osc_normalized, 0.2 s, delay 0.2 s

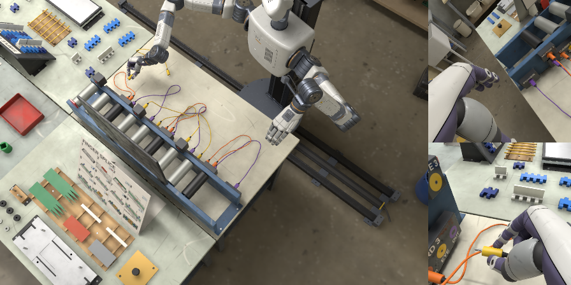R 676 -387 106, 59 6 -81, 11 -99 0, 2, tips 16 35 124, 16 60 126, 7 45 62, -10 42 56, -22 41 51. L 450 399 417, 0 0 -100, -100 0 0, 96, tips 15 12 123, 21 -106 124, 4 -106 125, -13 -107 122, -28 -104 102. Base. Camera 1033 758 1880, -22 -31 -93, -76 65 -3

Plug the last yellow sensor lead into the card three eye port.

[0.136, 0.019, -0.062, 0.000, 0.000, 0.000, 1.00, 0.010, 0.034, -0.012, 0.002, -0.029, -0.011, 0.000, 0.000, 0.000, 0.000, 0.000, 0.000, 0.000, 0.000, 0.000, 0.000, 0.000, 0.000, 0.000, 0.000, 0.000, -1.00, 0.000, 0.000, 0.000, 0.000, 0.000, 0.000, 0.000, 0.000, 0.000, 0.000, 0.000, 0.000, 0.000, 0.000, 0.000, 0.000, 0.000, 0.000]
